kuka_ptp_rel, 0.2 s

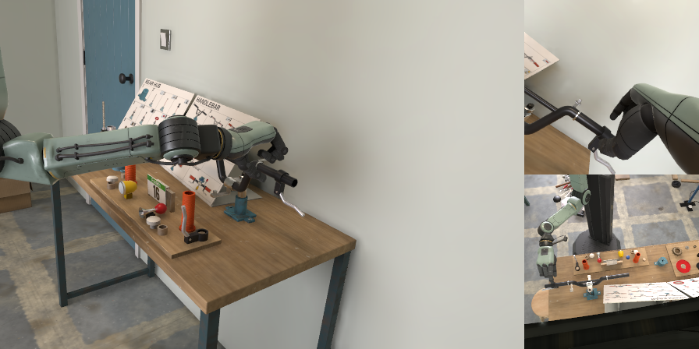R joints 3 -5 109 56 -43 -57, 621 124 222, 59 34 -73, 62 40 68, 28, tips 20 23 149, 20 89 150, 8 52 89, -13 48 80. Torso joints 754. Base. Camera 459 -720 498, 16 93 -33, 99 -13 11

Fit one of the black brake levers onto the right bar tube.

PTP_REL {A1 0.73, A2 1.83, A3 -3.45, A4 2.68, A5 -0.03, A6 -0.26}
